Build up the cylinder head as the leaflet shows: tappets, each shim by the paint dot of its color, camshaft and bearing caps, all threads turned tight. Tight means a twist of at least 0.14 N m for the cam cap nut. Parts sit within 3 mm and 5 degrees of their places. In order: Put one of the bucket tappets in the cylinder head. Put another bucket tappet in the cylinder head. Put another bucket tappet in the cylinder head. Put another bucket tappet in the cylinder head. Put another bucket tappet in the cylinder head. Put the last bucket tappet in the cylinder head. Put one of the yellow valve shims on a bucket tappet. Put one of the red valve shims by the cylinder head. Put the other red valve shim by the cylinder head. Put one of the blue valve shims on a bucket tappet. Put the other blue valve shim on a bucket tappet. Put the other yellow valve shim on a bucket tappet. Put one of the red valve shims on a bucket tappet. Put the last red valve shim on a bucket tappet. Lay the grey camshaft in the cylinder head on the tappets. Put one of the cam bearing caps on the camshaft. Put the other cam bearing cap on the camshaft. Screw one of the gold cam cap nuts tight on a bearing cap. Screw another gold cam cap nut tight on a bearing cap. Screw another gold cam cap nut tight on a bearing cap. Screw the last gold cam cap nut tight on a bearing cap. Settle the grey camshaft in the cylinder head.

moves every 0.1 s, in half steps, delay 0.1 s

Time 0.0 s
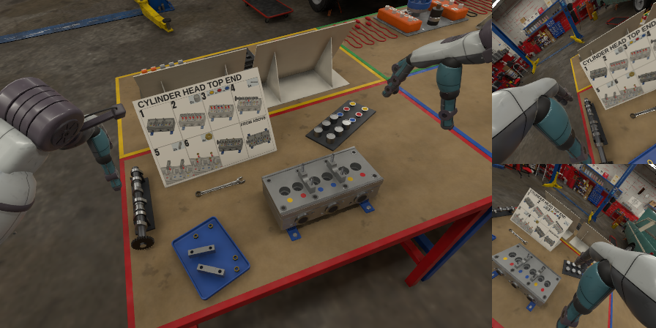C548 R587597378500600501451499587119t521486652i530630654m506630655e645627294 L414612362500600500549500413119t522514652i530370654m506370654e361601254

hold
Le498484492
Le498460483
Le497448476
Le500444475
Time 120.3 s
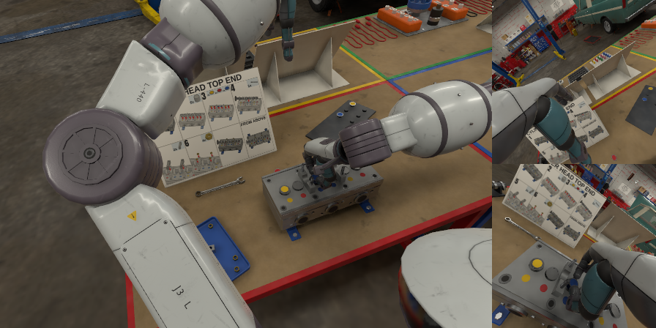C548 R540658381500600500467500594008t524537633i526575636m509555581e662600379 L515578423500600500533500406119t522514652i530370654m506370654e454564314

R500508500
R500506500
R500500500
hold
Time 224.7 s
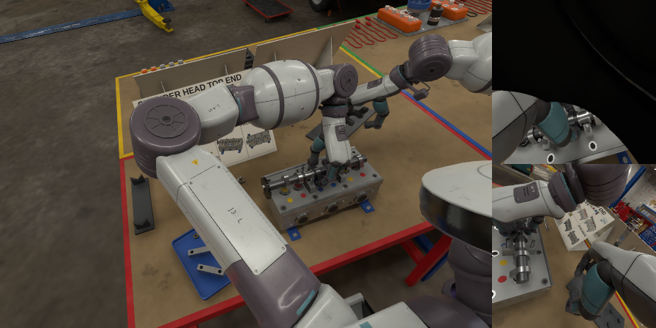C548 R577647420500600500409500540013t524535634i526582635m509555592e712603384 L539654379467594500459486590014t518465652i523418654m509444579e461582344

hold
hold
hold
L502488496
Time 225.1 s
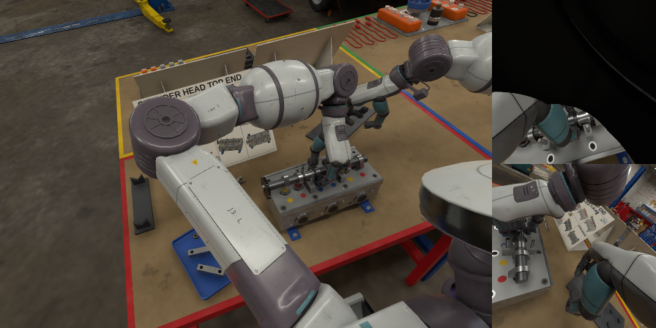C548 R577647420500600500409500540013t524535634i526582635m509555592e712603384 L539654379467594500459486590014t518465652i523418654m509444579e461582344

L502486496
L499486497
hold
L499490497
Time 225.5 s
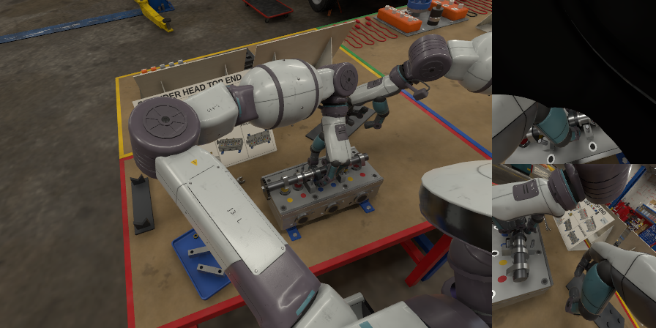C548 R577647420500600500409500540013t524535634i526582635m509555592e712603384 L539653379467594500459486590014t517465652i523418654m509444578e461582343

hold
hold
L501490498
L501492498
L501494498
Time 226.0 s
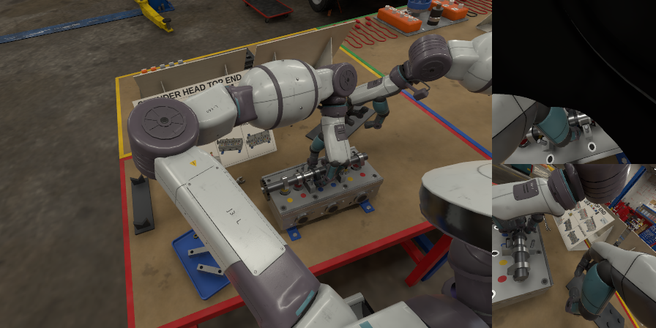C548 R577647420500600500409500540013t524535634i526582635m509555592e712603384 L538654379467594500459486590014t518465652i523418654m509444578e460582343

L501496498
L501496498
L501496498
L501494498
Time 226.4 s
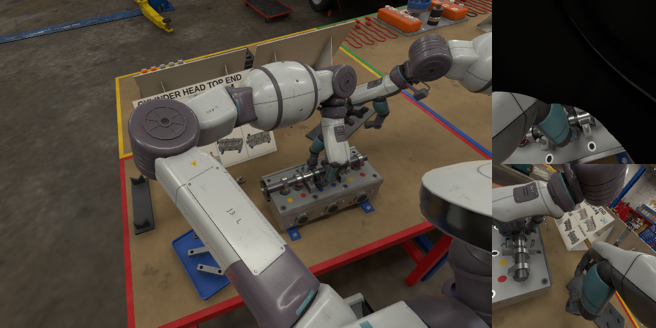C548 R577647420500600500409500540013t524535634i526582635m509555592e712603384 L538655379467594500459486590014t518465652i523418654m509444579e460583344

L501496498
hold
L501490498
hold
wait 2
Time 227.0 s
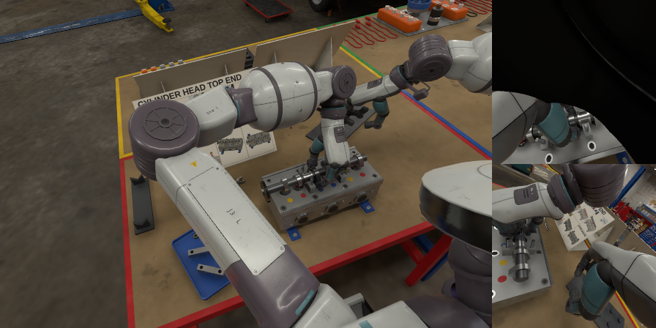C548 R577647420500600500409500540013t524535634i526582635m509555592e712603384 L538655379467594499459486590014t518465652i523418654m509444579e460583344

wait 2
L499500497t507472491i505527490
Lt503487497i502513497
Lt500499500i500499500
Lt500499500
Lt500499499i500498500
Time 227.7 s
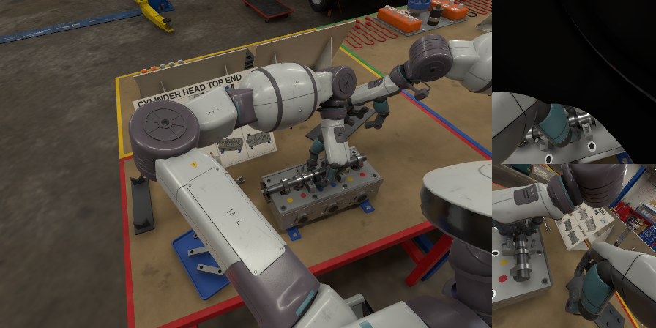C548 R577647420500600500409500540013t524535634i526582635m509555592e712603384 L538655379467594499459486590018t517469653i523417654m509444579e460584344

Lt501499499
Lt501500499i500499500
Lt501504500i499494501m500501502
Lt503509500i498489500m500501507
Lt504510500i498487500m500500507
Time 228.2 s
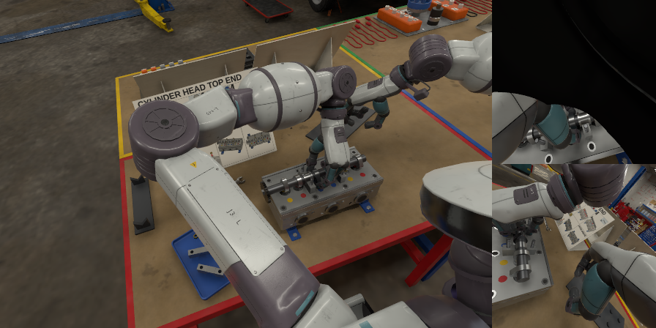C548 R577647420500600500409500540013t524535634i526582635m509555592e712603384 L538655379467594500459486590020t517470652i523416654m509444579e460584344

Lt503505500i498487500m500500507
Li499490500m500500507
Li499492501m500501506
L500496500501502494500t500499501m500501505
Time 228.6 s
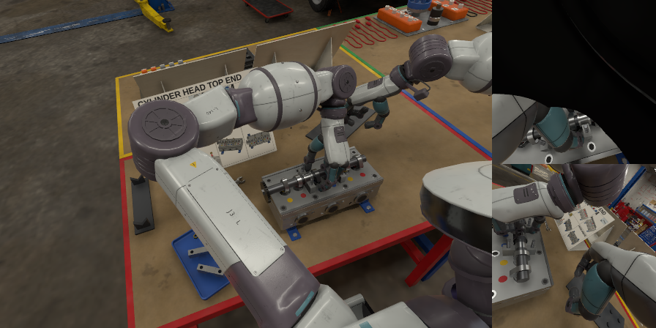C548 R577647420500600500409500540013t524535634i526582635m509555592e712603384 L538655379467594500459486590033t521478653i521405654m509445588e460583344

L500488500502504488500
L502486501504506480500i500502500m500500501
L504488502504508471500i501507500e465520477
L504492505504508463500i501507500e462532477
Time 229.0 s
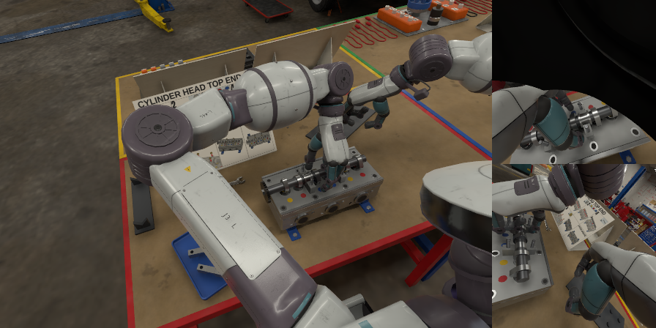C548 R577647420500600500409500540013t524535634i526582635m509555592e712603384 L539653379478598503461489591034t521478653i521401655m509446593e455586340

L506494506502510462500e461540479
L505496507502510462500e465542481
L505498507503508465500e470542484
L506498506502506476500
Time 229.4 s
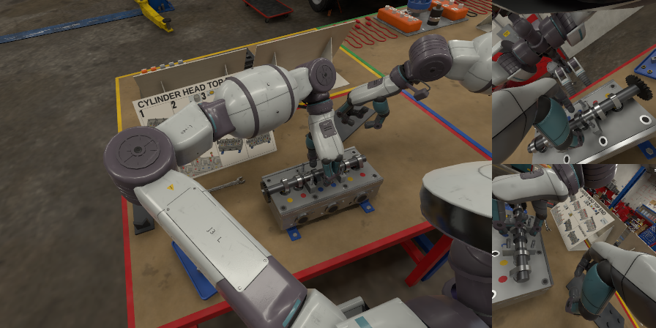C548 R577647420500600501409500540013t524535634i526582635m509555592e712603384 L542651381506600505465497594031t521478654i522406655m509446593e447595336

hold
L502500501499500497500
hold
hold
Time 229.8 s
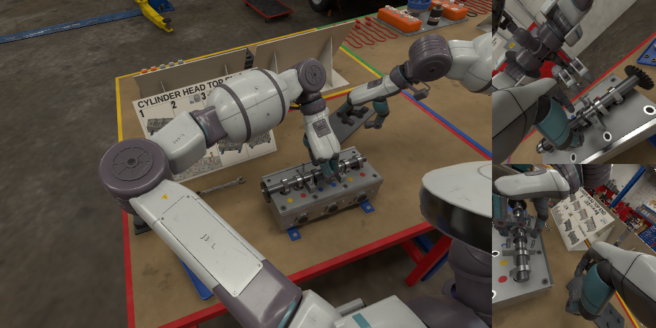C548 R577647420500600500409500540013t524535634i526582635m509555592e712603384 L543651381514599505467500594031t521478654i522406655m509446593e446597335

L498500499
hold
L500502500
hold
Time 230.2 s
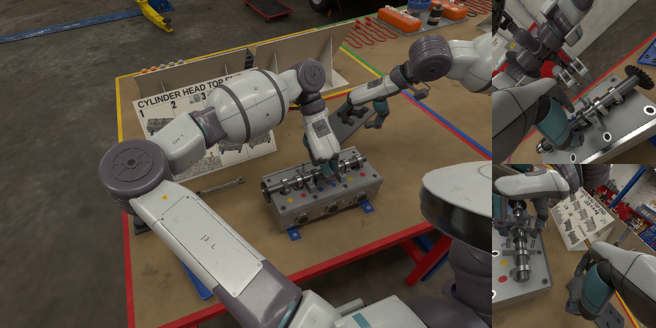C548 R577647420500600500409500540013t524535634i526582635m509555592e712603384 L543651381514599505467500594031t521478654i522406655m509446593e446597335

hold
hold
L504502502t500498500i500503500
L505504503501498503500t500495500i500506500
hold
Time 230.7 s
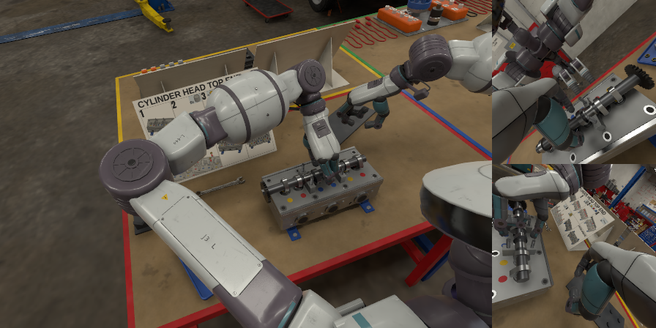C548 R577647420500600500409500540013t524535634i526582635m509555592e712603384 L543652381514599505467500594031t521477654i522407655m509446593e446598335

Lt501495500i501506500
L500502500t500495500i501506500
Lt500495500i501506500
L500500500t500495500i501506500
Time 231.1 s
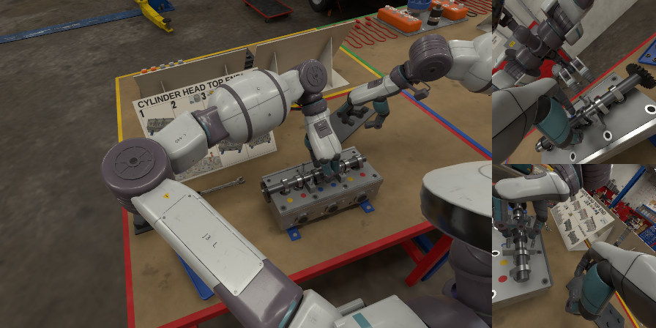C548 R577647420500600500409500540013t524535634i526582635m509555592e712603384 L543652381513599506466499594020t521471654i523415655m509446593e446597336

Lt500495500i500506500
Lt500495500i500506500
Lt500495500i500506500
Lt500494500i501506500
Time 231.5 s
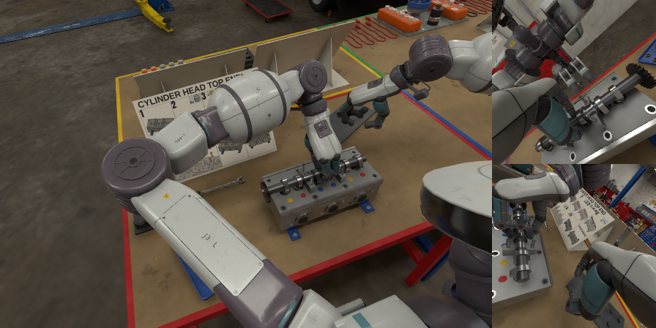C548 R577647420500600500409500540013t524535634i526582635m509555592e712603384 L543652381513599506466499594012t521466654i523421655m509446593e446597336

Lt500494500i500501500
Lt500496499i501506499
Lt501487496i502515495m500500497
Lt502480493i504524492m500501496
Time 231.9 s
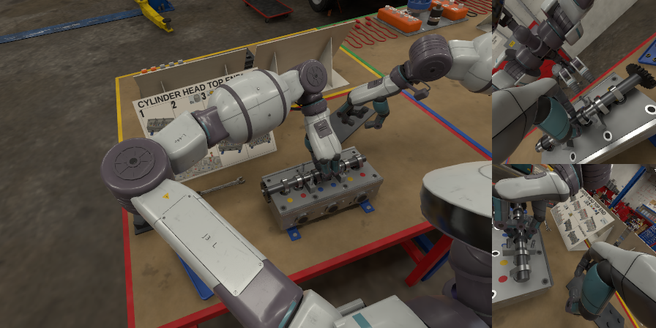C548 R577647420500600500409500540013t524535634i526582635m509555592e712603384 L543652381513599506466499594007t521462654i523422656m509446593e446597336

Lt502477492i504526490
L501500498508500502500t502476492m500500496
L502500496515500506500m500500496
L501500494519500508500m500500496e496478486
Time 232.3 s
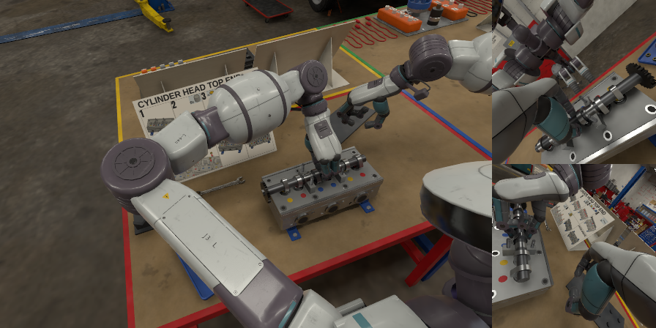C548 R577647420500600500409500540013t524535634i526582635m509555592e712603384 L543652381512599509466495594005t522461653i524424655m509446588e446596335

L500500496518502505500m500500496
L501500498512502504500
L500500500504500502500m500500496
hold
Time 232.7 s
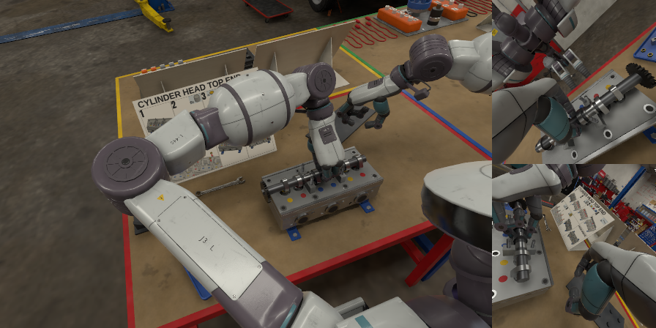C548 R577647419500600500409500540013t524535634i526582635m509555592e712603384 L544652381508598519467484593005t522461653i524424655m509446583e445594333

Lm500499497
hold
L500498500506500501500
L499498497510500503500m500499498
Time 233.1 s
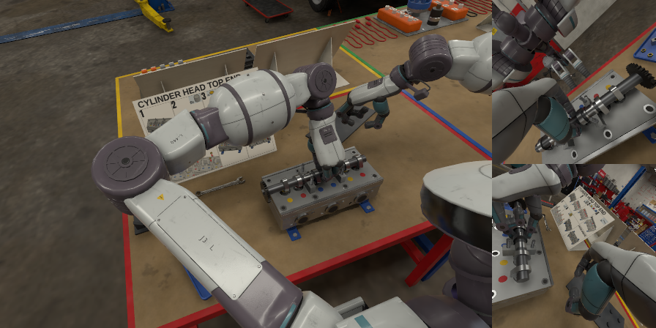C548 R577647420500600500409500540013t524535634i526582635m509555592e712603384 L544652381508598519467485593006t522461653i524424655m509445580e445594333

hold
hold
hold
hold
hold
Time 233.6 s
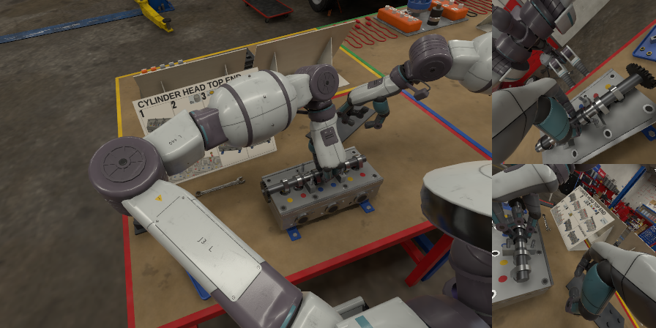C548 R577647420500600500409500540013t524535634i526582635m509555592e712603384 L543652381507597523467480592006t522461653i524424655m509444578e445593332

L500498500496500498500
L499496502490500497500e503500504
hold
hold
